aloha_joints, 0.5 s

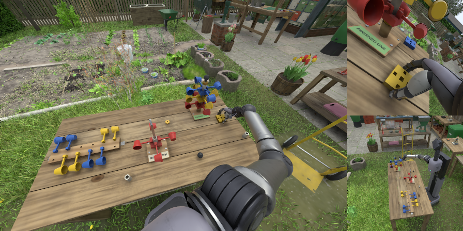R joints 152 120 37 68 -94 -52 -18, 357 -599 18, 9 19 -98, 92 -40 0, 63, tips 13 3 105, 19 78 106, 5 79 106, -8 34 55. Torso joints 757. Base. Head -33 50. Camera 114 -45 645, 54 -35 -77, -54 -84 0
[2.661, 2.103, 0.643, 1.194, -1.645, -0.913, -0.321, 0.78, 0.013, 0.003, 0.105, 0.019, 0.078, 0.106, 0.005, 0.079, 0.106, -0.008, 0.034, 0.055, 0.757, 0.000, 0.000, 0.000, -0.576, 0.871]

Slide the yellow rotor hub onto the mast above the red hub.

[2.663, 2.104, 0.637, 1.195, -1.645, -0.907, -0.320, 0.75, 0.013, 0.004, 0.104, 0.019, 0.076, 0.105, 0.005, 0.073, 0.106, -0.009, 0.034, 0.055, 0.757, 0.000, 0.000, 0.000, -0.573, 0.871]
